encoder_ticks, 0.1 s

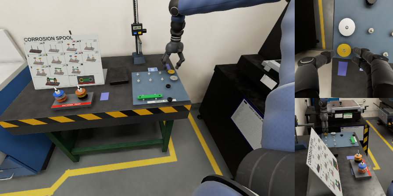R joints 125 48 -136 90 -72 22 50, 811 -494 57, 0 0 -100, 23 97 0, 51, tips 0 -38 177, 15 36 178, -15 36 178. Torso joints 510. Base. Camera 132 -38 530, 67 -27 -69, -38 -93 0
3472,2593,504,3076,1233,2299,2616,51,0,-38,177,15,36,178,-15,36,178,510,0,0,2048

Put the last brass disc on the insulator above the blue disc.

3470,2594,505,3076,1235,2299,2616,51,0,-38,177,15,36,178,-15,36,178,510,0,0,2048
